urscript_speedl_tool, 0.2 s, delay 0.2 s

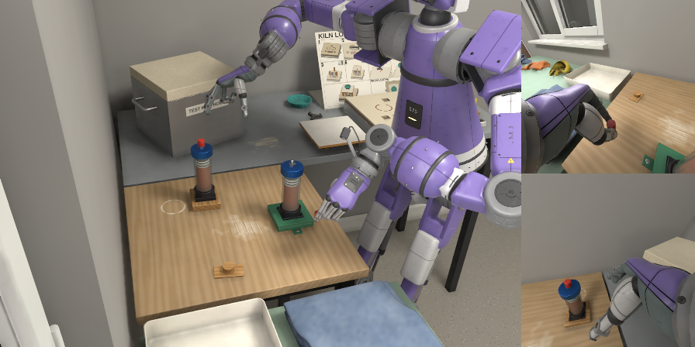R -95 586 1260, -13 86 -49, -96 1 27, 96, tips 15 -9 124, 24 103 125, 7 102 125, -10 40 66. L 143 699 934, -42 89 19, 41 0 91, 6, tips 15 -31 124, 15 -60 126, 6 -44 67, -10 -41 59. Base. Camera 818, 0 53 85, 100 0 0

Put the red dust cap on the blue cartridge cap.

speedl(in_tool([0.000, 0.000, 0.000, 0.00, 0.00, 0.00]), a=5) # right
rq_move(1) # right
set_thumb([0.000, 0.000, 0.000]) # right
set_index([0.000, 0.000, 0.000]) # right
set_middle([0.000, 0.000, 0.000]) # right
set_ring([0.000, 0.000, 0.000]) # right
speedl(in_tool([0.167, 0.081, -0.051, -0.32, 0.00, 0.60]), a=5) # left
rq_move(255) # left
set_thumb([0.000, 0.000, 0.000]) # left
set_index([0.000, 0.000, 0.000]) # left
set_middle([0.000, 0.000, 0.000]) # left
set_ring([0.000, 0.000, 0.000]) # left
set_base([0.000, 0.000, 0.00])
